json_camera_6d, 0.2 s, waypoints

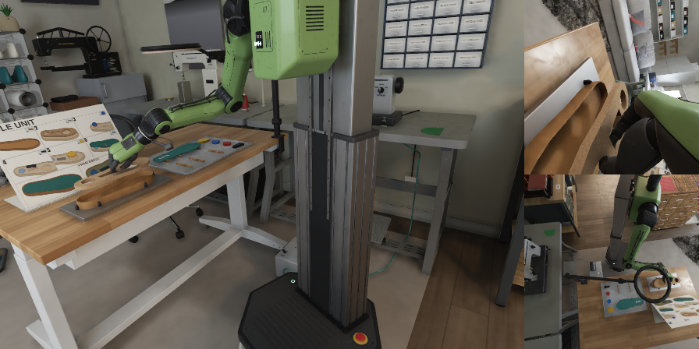R -486 -18 1109, -50 57 65, -60 31 -73, 6, tips 15 33 124, 16 63 125, 6 44 64, -10 42 57. Base. Camera 464, -7 -92 -38
{"arm": {"position": [-0.486, -0.018, 1.109], "rotation": [0.623, 0.759, -0.186, -0.602, 0.314, -0.734], "gripper": 0.006, "thumb": [0.015, 0.033, 0.124], "index": [0.016, 0.063, 0.125], "middle": [0.006, 0.044, 0.064], "ring": [-0.010, 0.042, 0.057]}, "base": [0.000, 0.000, 0.000]}

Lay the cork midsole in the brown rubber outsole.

{"arm": {"position": [-0.485, -0.010, 1.112], "rotation": [0.630, 0.752, -0.194, -0.602, 0.316, -0.733], "gripper": 0.000, "thumb": [0.016, 0.039, 0.122], "index": [0.016, 0.057, 0.123], "middle": [0.006, 0.044, 0.064], "ring": [-0.010, 0.042, 0.057]}, "base": [0.000, 0.000, 0.000]}
